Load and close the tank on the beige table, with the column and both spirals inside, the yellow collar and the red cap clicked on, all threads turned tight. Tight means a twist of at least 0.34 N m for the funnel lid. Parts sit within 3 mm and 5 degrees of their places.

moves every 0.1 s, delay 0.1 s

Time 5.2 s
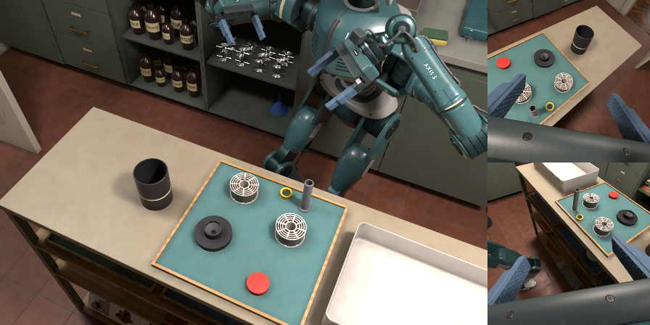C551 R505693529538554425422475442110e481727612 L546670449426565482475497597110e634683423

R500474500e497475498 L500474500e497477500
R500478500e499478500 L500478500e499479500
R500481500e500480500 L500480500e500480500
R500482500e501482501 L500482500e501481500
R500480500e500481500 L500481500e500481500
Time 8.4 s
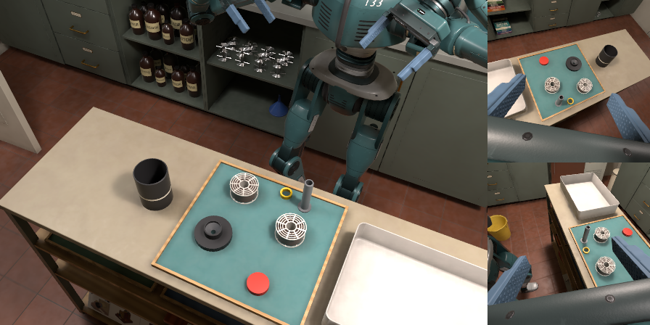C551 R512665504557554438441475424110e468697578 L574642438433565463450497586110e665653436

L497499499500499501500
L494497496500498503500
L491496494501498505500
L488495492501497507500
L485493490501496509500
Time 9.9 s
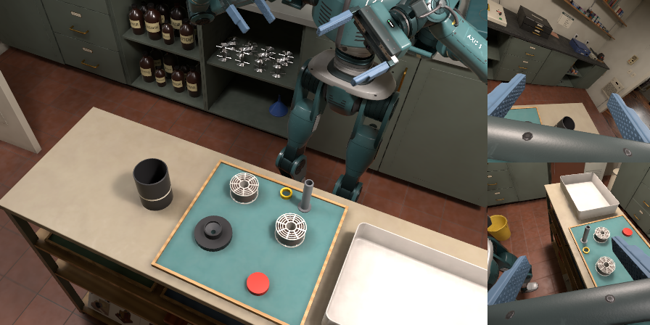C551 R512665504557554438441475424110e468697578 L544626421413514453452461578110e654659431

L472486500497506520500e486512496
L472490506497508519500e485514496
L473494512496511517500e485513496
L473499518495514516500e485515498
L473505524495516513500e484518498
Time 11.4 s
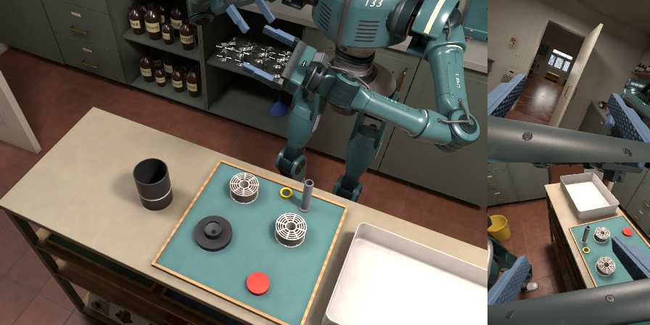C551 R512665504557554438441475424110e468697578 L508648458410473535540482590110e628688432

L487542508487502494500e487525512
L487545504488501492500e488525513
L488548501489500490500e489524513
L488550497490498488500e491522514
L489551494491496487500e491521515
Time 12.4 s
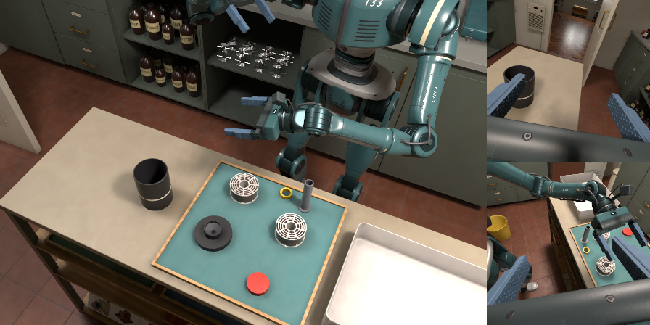C551 R512665504557554438441475424110e468697578 L496704456409528531532500595110e616714447

L502546486496492486500e496515516
L504543486497492486500e497514515
L505540487497491487500e496512514
L507538488497491487500e497511513
L508534489498492488500e497510513
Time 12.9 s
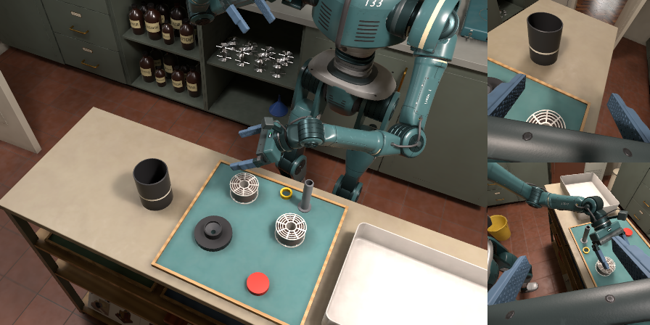C551 R512665504557554438441475424110e468697578 L498729449416553515517499599110e614722456

L508530490499493490500e498509512
L508526492499494491500e498507510
L508522493499494492500e499506509
L507518494499495493500e499505508
L506515496499496494500e499504506
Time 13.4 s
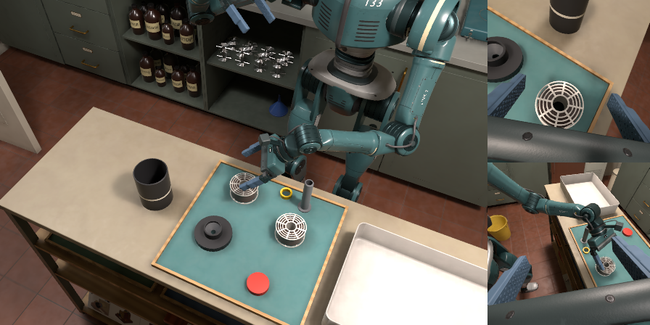C551 R512665504557554438441475424110e468697578 L503744444426567504504499600110e613727462

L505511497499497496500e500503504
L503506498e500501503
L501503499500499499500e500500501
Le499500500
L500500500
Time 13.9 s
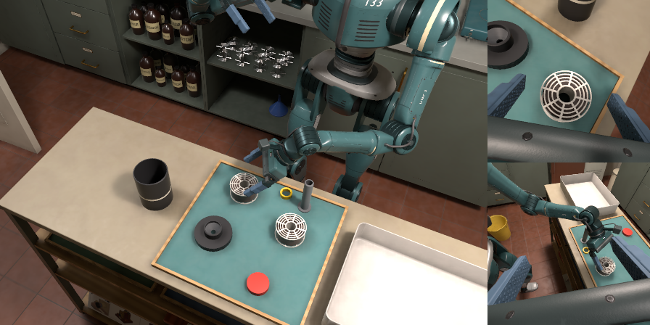C551 R512665504557554438441475424110e468697578 L504748443430571500500500600110e613728464

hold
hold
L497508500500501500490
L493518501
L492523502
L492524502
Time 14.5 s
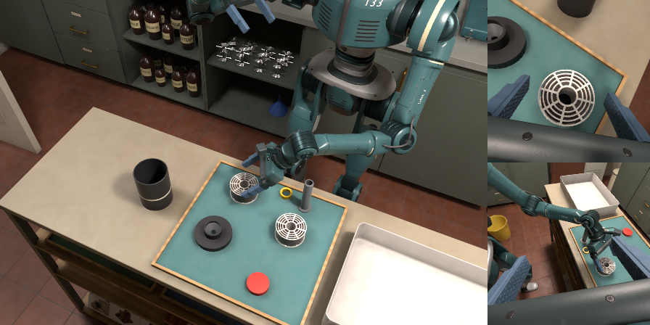C551 R512665504557554438441475424110e468697578 L502753443430571501501500600100e612728465

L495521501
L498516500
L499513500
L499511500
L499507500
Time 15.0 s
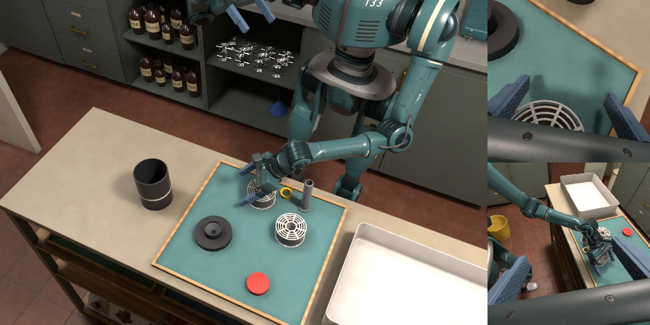C551 R512665504557554438441475424110e468697578 L500763443430571501501500600100e610729467

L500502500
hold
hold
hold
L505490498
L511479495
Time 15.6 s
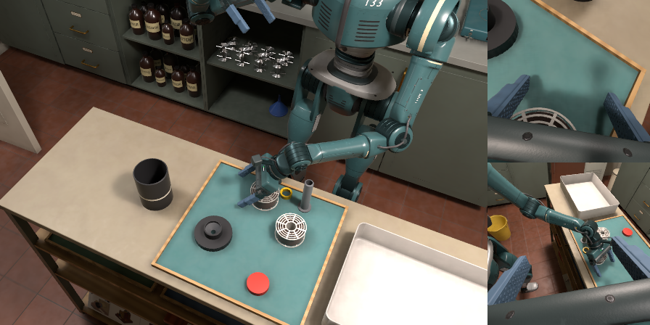C551 R512665504557554438441475424110e468697578 L500764443430571501501500600100e610729467

L519471486e513498490
L525469476
L528469470
L529469468
L530469469
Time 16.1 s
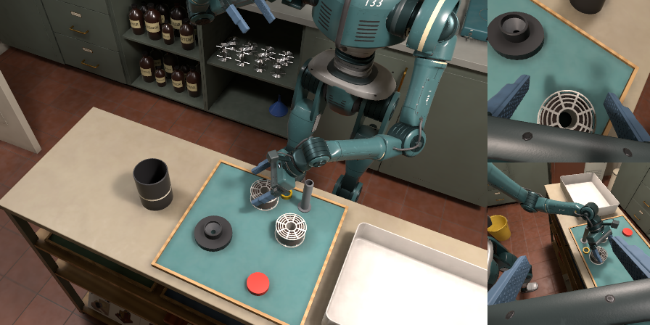C551 R512665504557554438441475424110e468697578 L512749434430571501501500600100e618727460

L529469468
L529470468500500499500e514487483
L529472468e513487485
L529486468e515490489
L527503470
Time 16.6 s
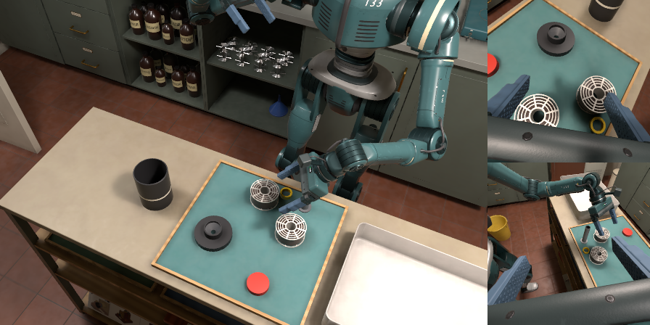C551 R512665504557554438441475424110e468697578 L527733418430572501501500600100e628720450

L518526481
L507540492
L501537498
L500526500
L500514500
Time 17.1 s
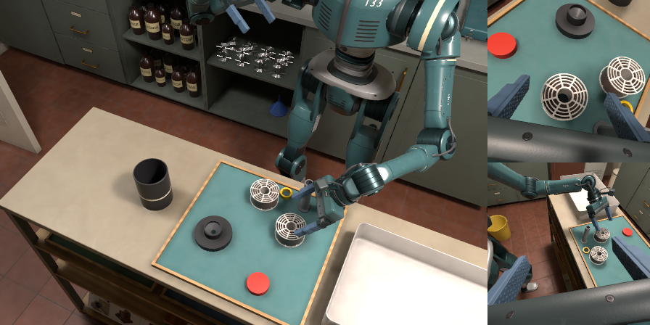C551 R512665504557554438441475424110e468697578 L536745407430572501501500600100e633721452

hold
hold
hold
hold
L496508501
L492517501
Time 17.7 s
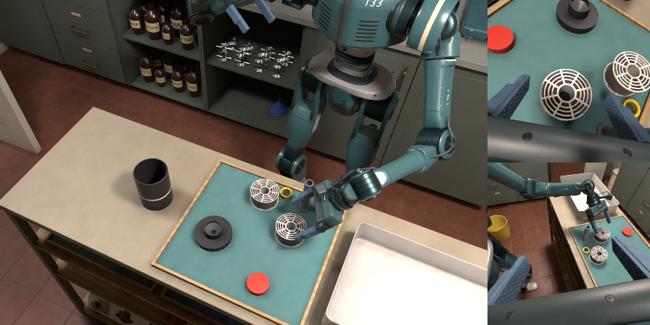C551 R512665504557554438441475424110e468697578 L537748407431572501501500600100e633722452

L491523501
L492524500
L495521501
L497515500
L498512500e495504506
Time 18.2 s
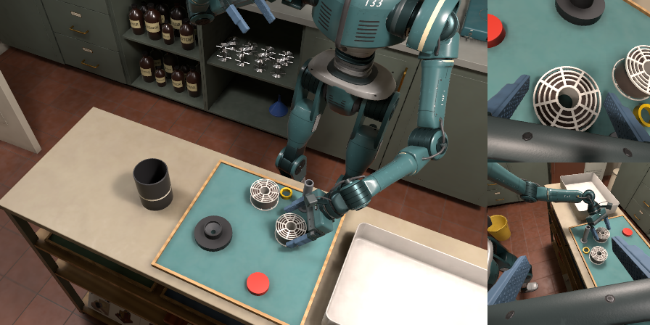C551 R512665504557554438441475424110e468697578 L533759408431572501501500600100e629724455

L499511500
L501508500
hold
L500500501
hold
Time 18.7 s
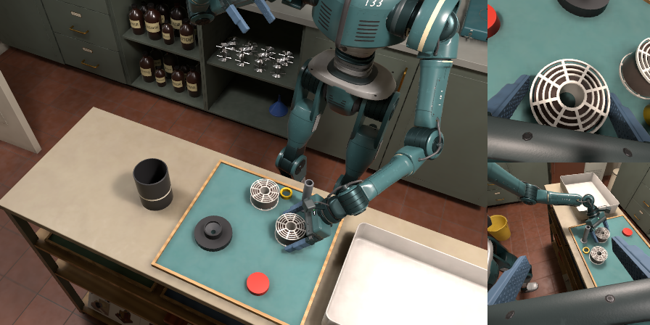C551 R512665504557554438441475424110e468697578 L532764408431572501501500600100e628725456

L500500500500500500472
hold
hold
hold
hold
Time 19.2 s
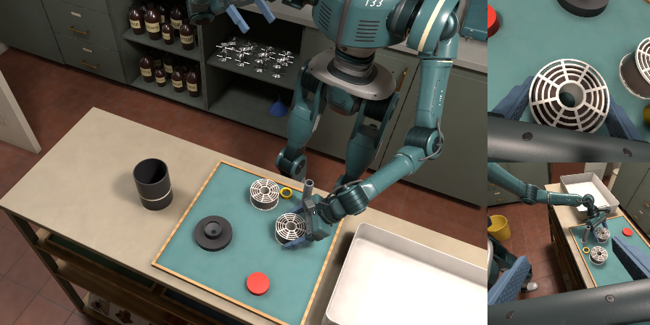C551 R512665504557554438441475424110e468697578 L532764408431572501501500600084e628725456

hold
L500498500
L500488500500499500500
L500476499500497500500
L500463499500494500500
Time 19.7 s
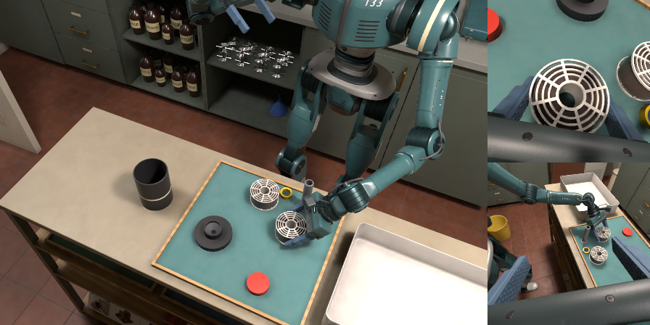C551 R512665504557554438441475424110e468697578 L532760408430572500500500600083e628725456

L500454499500492500500
L501450500500491500500
L502449501500490500500e500494493
L504450507501490500500e499496495
L508454515501490500500e502497496
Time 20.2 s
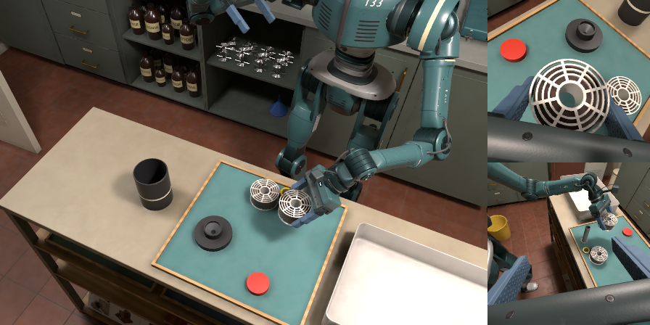C551 R512665504557554438441475424110e468697578 L533737408431572489485500599083e631722452

L515467526500491500500e510503503
L520483536500491500500
L521503539500490500500
L519518535500491500500
L512524523501493500500
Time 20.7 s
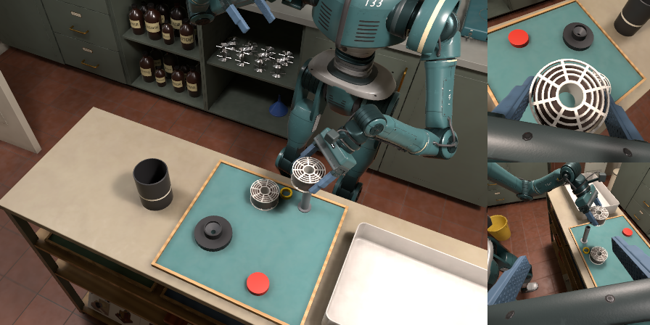C551 R512665504557554438441475424110e467697578 L542724425435571475464500593083e637725456

L505523511501495499500
L501515504
hold
L501501500500500500500
hold
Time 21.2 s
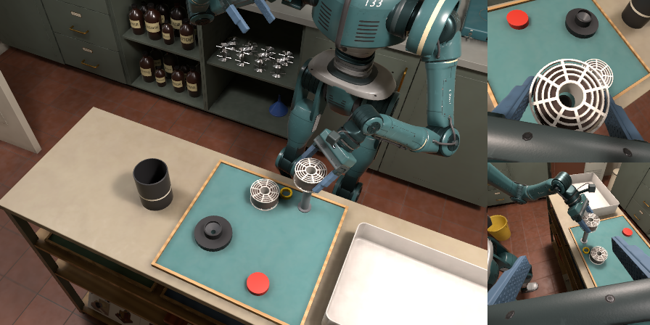C551 R512665504557554438441475424110e467697578 L544732429437572471459500591083e642729463

hold
L500503499
L501506499
L501508500
L501511500
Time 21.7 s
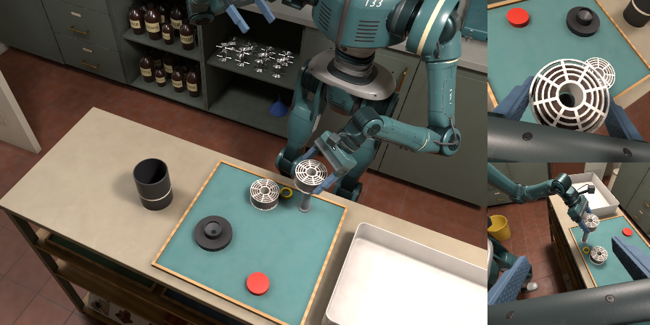C551 R512665504557554438441475424110e468697578 L545734429437572471458500591083e643730463

L500518500
L500524500
L500528500
L500529499
L502521495
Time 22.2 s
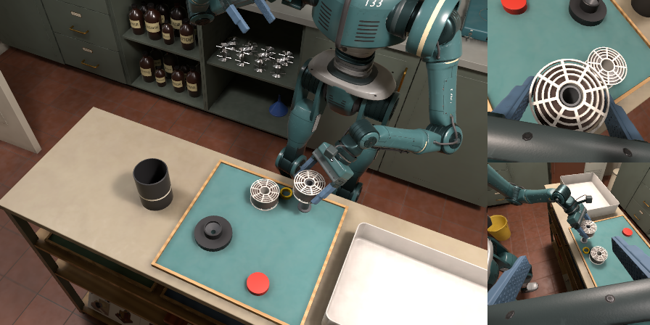C551 R512665504557554438441475424110e468697578 L545746429437572471459500591083e646732467

L505510490
L506504488
L506502487
L506501486
L506502486
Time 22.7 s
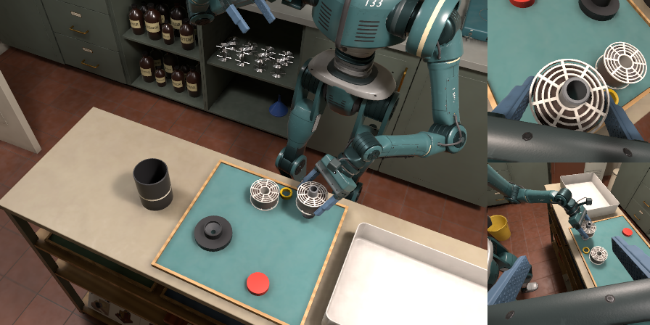C551 R512665504557554438441475424110e468697578 L547751424437572471459500591083e649731467

L506501486
L506502486
L505510490
L503518495e501504507
L501520499
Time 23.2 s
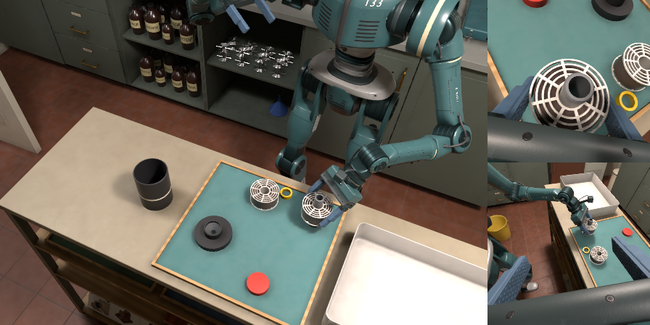C551 R512665504557554438441475424110e468697578 L550755416437572471459500591083e651729465

L500517500
L500515500
L500513500
L500507500
hold
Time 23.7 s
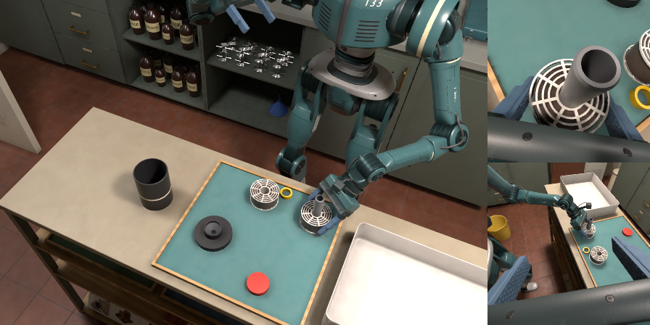C551 R512665504557554438441475424110e468697578 L550763416437572471459500591083e651731469

hold
L500500500500500500517
hold
hold
hold
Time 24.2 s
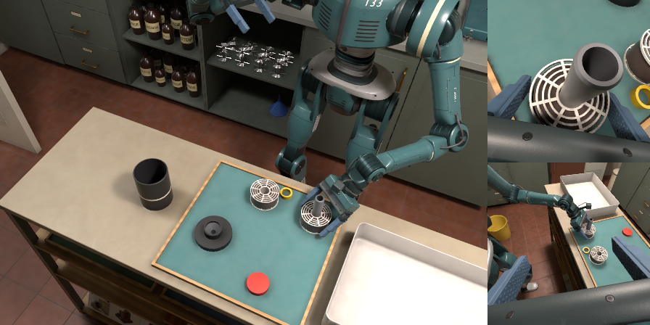C551 R512665504557554438441475424110e468697578 L550763416437572471459500591100e651731469

L500495500
L500485500
L499473501500503500500
L498463502500506500500
L494457505500507500500
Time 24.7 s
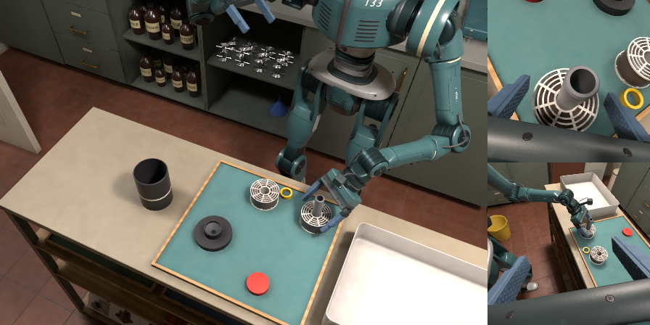C551 R512665504557554438441475424110e468697578 L550754417436572473461500592100e651730466

L487456510500508500500
L478465516500509500500
L469479522500509500500
L463492526500508500500
L461504527500508500500
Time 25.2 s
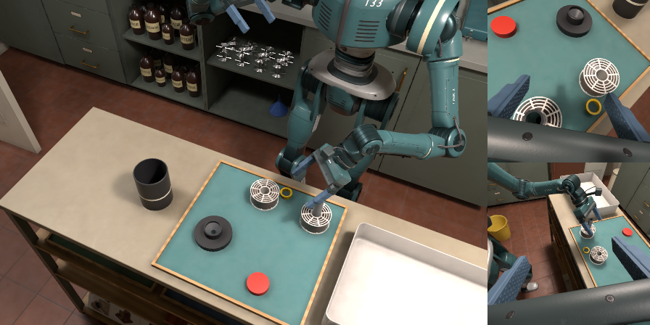C551 R512665504557554438441475424110e468697578 L541737423433572482475500597100e643726458

L463513526500508500500
L466519524500508501500
L475521518500506501500
L486521511500505500500e491506509
L494516505
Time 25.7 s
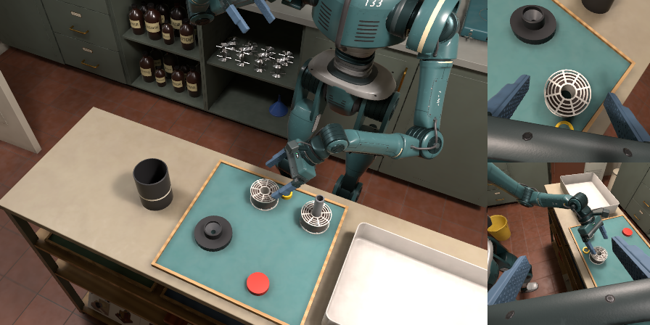C551 R512665504557554438441475424110e468697578 L521745437431572493490500599100e629728460

hold
L500501500
hold
hold
L496509499
L492518499
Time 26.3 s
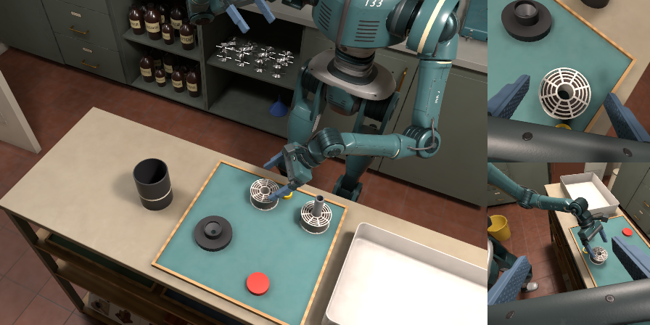C551 R512665504557554438441475424110e468697578 L520749438431572494491500600100e628729461

L490522500
L491523499
L494520499
L497515500
L499513500
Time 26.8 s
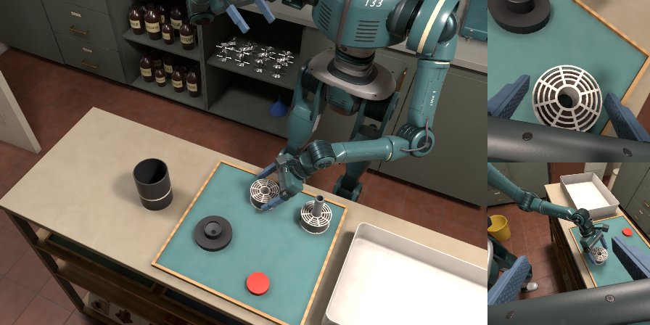C551 R512665504557554438441475424110e468697578 L516760437431572494492500600100e625730464

L500512500
L500507499
hold
hold
hold
L500500500500500500472
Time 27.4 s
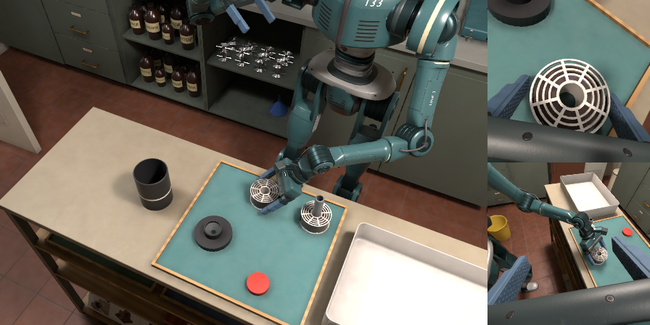C551 R512665504557554438441475424110e468697578 L515764437431572494492500600100e624731465

hold
hold
hold
hold
hold
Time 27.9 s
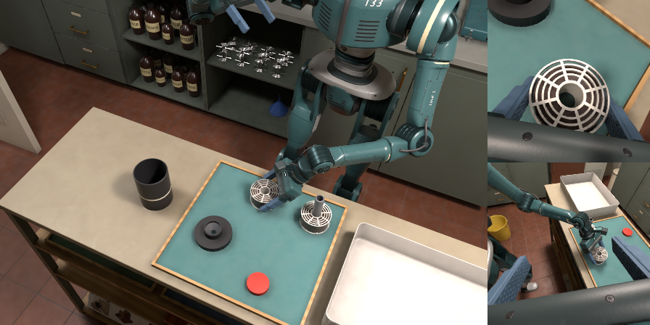C551 R512665504557554438441475424110e468697578 L515764437431572494492500600083e624731465

L500494500
L500485500
L501473499500497500500
L504463496500494500500
L510458493500493500500
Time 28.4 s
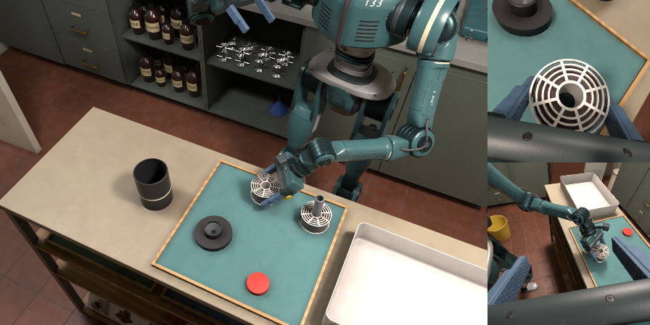C551 R512665504557554438441475424110e468697578 L516756437431572492488500599083e625730464

L517459489500493500500
L524463485501492500500e511496493
L531470482501492500500
L535477480500492500500
L538483477500492500500
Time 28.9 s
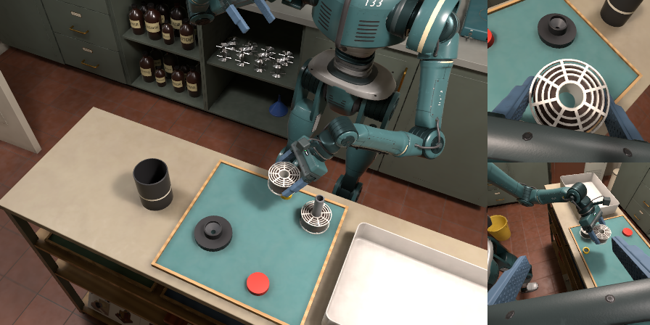C551 R512665504557554438441475424110e468697578 L529735429433572482473500596083e630728459

L539487476500492500500
L539491477500493500500
L532498481500494499500
L521506487500495500500e516501506
L511508493500496500500
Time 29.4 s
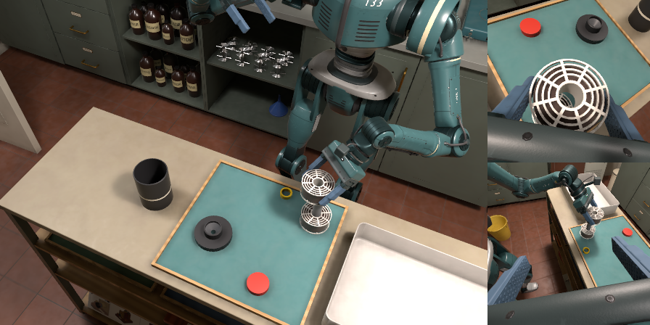C551 R512665504557554438441475424110e468697578 L548731418436572473461499592083e646725457

L505504497
hold
hold
hold
L499503501
L499507500
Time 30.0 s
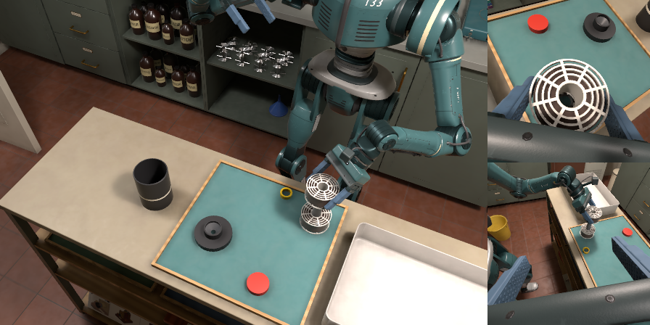C551 R512665504557554438441475424110e468697578 L550733416437572471458500591083e648725459

L500509500
L500509500
L500514500
L500520500
L500524500
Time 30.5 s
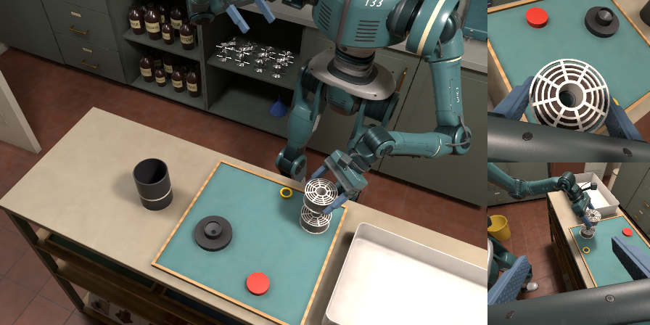C551 R512665504557554438441475424110e468697578 L550739417437572471458499591083e649727461

L500525500
L500521500
L500515500
L500512500
L500511500
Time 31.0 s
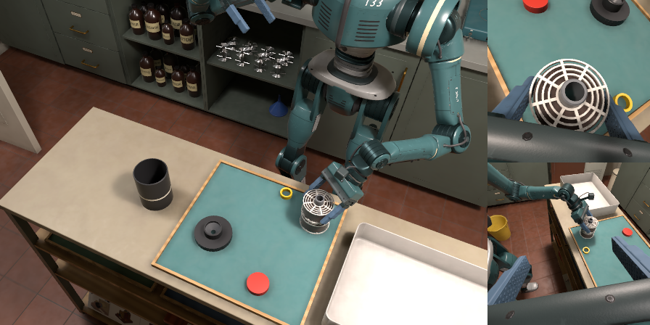C551 R512665504557554438441475424110e468697578 L550750417437572471458500591083e650729465

hold
L500501500
L500501501500500500500
hold
L500501500500500500514
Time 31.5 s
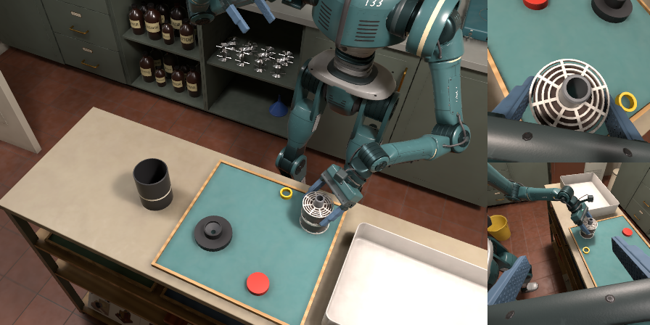C551 R512665504557554438441475424110e468697578 L550752417436572471458500591083e651729466

hold
hold
hold
L501498501
L507492503
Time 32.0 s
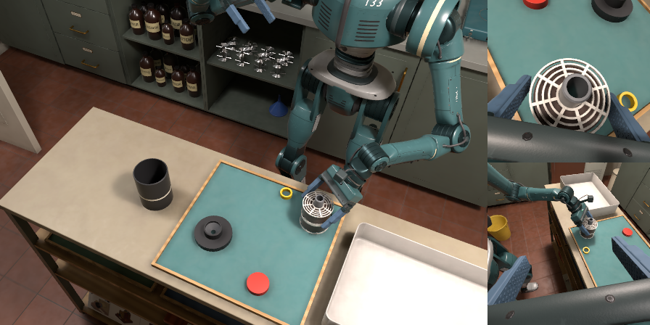C551 R512665504557554438441475424110e468697578 L550753417436572471458500591097e651730466

L515485506500499499500
L525478509501497499500
L534474511501496499500
L541476511501495498500
L545480510502495498500e536486509
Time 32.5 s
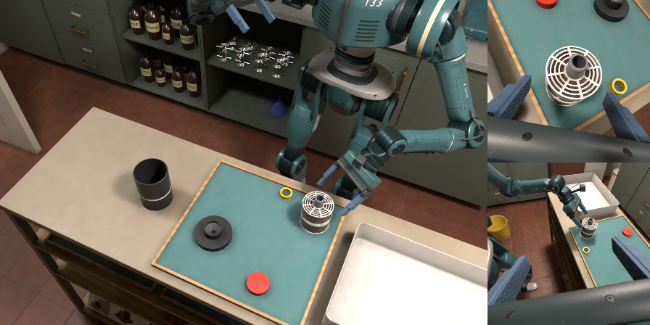C551 R512665504557554438441475424110e468697578 L563742421439573468454500589097e660727467

L547485508502495498500
L549491506501495498500
L551496504501495498500
L551499503501495497500
L551501503501495497500e533481535
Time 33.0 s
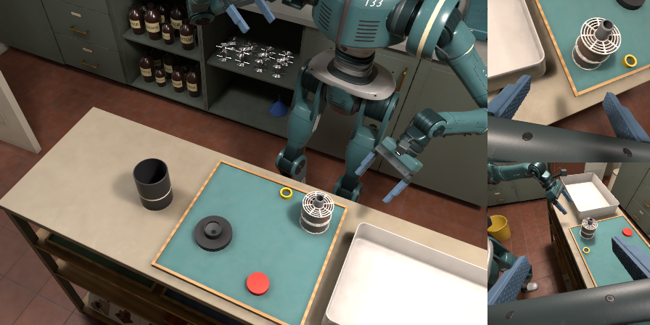C551 R512665504557554438441475424110e468697578 L590736425445576465445499584097e683716476

L551503502501495498500
L550503502501495498500
L547502501501495498500
L537502501501496498500
L525502500500497499500
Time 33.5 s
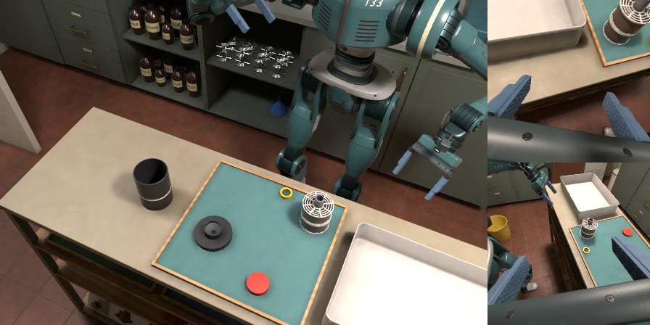C551 R512665504557554438441475424110e468697578 L615737427450578462439500579097e697708498

L513502500500498499500
hold
L501500499
hold
hold
B501498500
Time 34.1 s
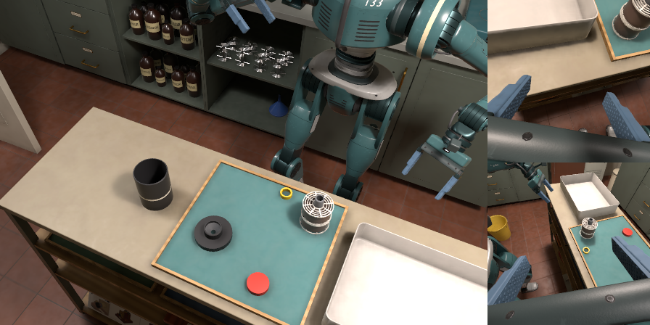C551 R512665504557554438441475424110e468697578 L622737427452579461436500577097e698707503

B503494500
B504490500
B506486500
B508483500
B510480500
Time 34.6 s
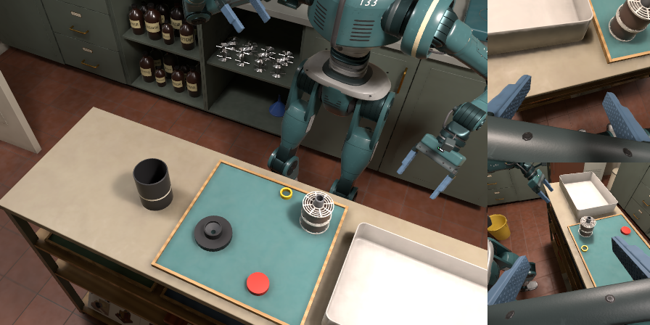C551 R509665505557554438441475424110e463697579 L618737428452579461436500577097e693707504

B511476499
B512473499
B513470500
B514468500
B515466500
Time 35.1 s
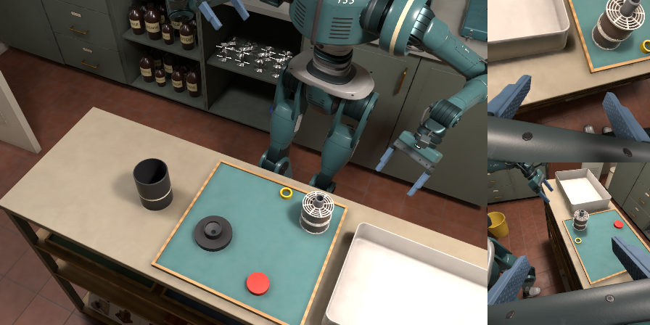C551 R493665508557554438441475424110e448697582 L602737430452579461437500577097e678707507

B516465500
B517464500
B517463500
B517463499
B516463499
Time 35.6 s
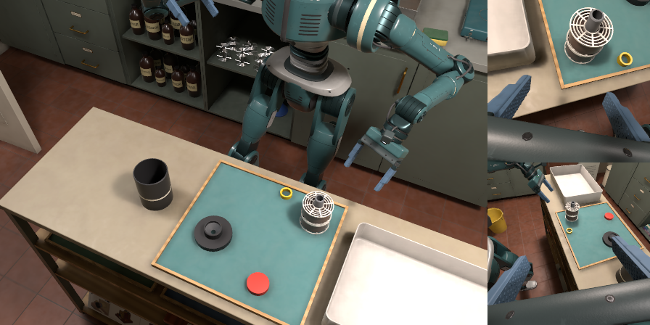C551 R472665512557554438440475424110e427697586 L581737434452579461437500577097e657707511

B516463500
B516464500
B516466500
B515468500
B514470500
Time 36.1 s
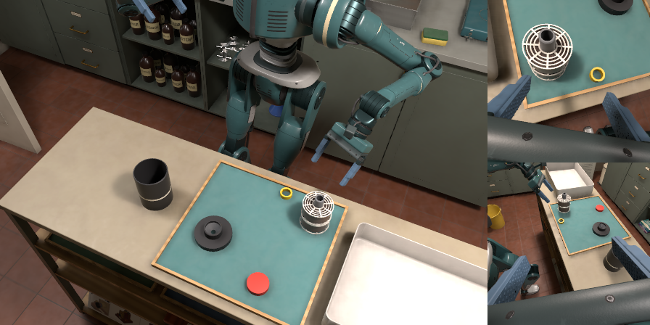C551 R452665516557554438440475424110e405697590 L561737438452579461437500577097e635707515

B512472500
B511475500
B510478499
B508482499
B506486500
